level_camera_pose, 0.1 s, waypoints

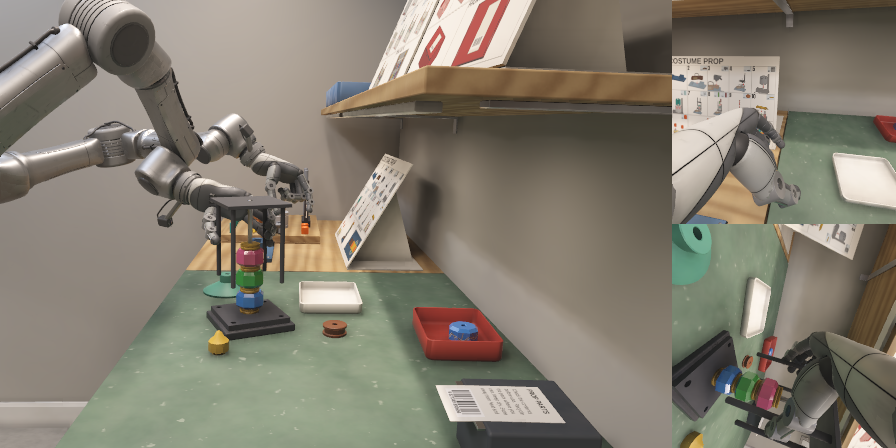R -160 213 994, 41 44 -80, 89 -1 45, 83, tips 10 -1 133, 26 102 135, 7 95 135, -10 95 131. L -92 198 1289, 26 84 -47, -87 0 -48, 40, tips 12 -12 134, 16 -89 135, 7 -47 80, -11 -43 71. Base. Camera 360, 1 18 98, 100 -3 0
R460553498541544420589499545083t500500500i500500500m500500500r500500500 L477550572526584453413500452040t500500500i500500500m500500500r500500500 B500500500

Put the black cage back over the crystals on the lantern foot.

R460554499541544420589499545068t495520500i499487501m499498500r499498500 Lt501500500r500500499
